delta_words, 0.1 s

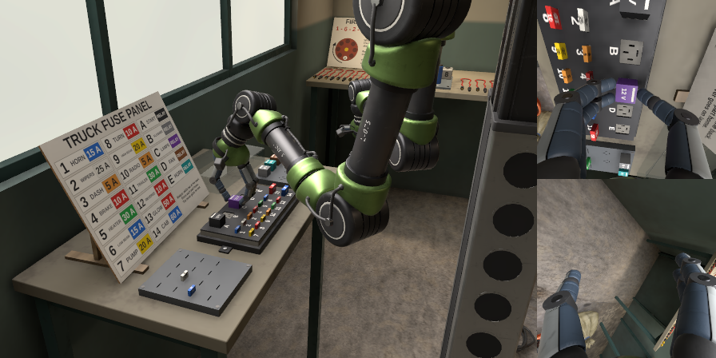R 282 570 1520, -12 78 61, -31 -61 73, 126, tips 0 -75 146, 12 74 147, -12 74 147. L -82 517 1046, 6 100 -3, -93 7 36, 28, tips 0 23 144, 12 -23 146, -12 -23 146. Base. Camera 572, 0 41 91, 100 0 0

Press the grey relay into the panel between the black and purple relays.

R right 0i500500500m500500500 L right 2 up 20 away 7 open 3t500502501i500498500m500498500 B500500500
